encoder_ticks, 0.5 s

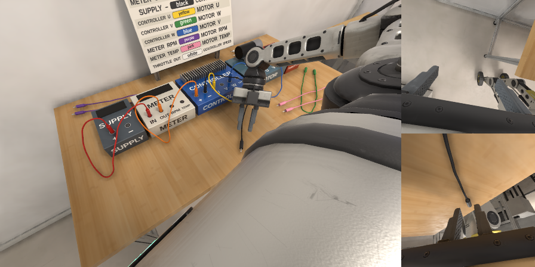R joints 66 89 -97 99 121 -81 53, 240 -382 49, -38 52 -76, -81 -58 1, 25. L joints -25 66 52 127 84 -111 11, 294 429 216, 20 -3 -98, -15 -99 0, 110. Torso joints 474. Base. Head -43 54. Camera 93 -49 477, 43 -39 -81, -68 -73 0
2795,3060,950,3170,3423,1123,2649,25,1769,2803,2636,3488,3002,783,2171,110,474,0,0,2048,1562,2667

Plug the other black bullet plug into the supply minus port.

2777,3066,940,3212,3413,1164,2664,25,1769,2803,2636,3488,3002,784,2171,110,474,0,0,2048,1563,2667
